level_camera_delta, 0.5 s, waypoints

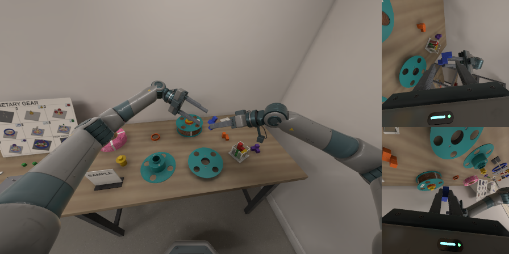R 115 414 475, -72 56 42, -68 -41 -61, 19. L 54 386 513, 85 38 -37, 45 -89 12, 65. Base. Head 0 41. Camera 607, 0 66 75, 100 0 0

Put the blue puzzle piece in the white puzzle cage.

R500500500500500500494 L535517486500501499464 B500500500 E499500
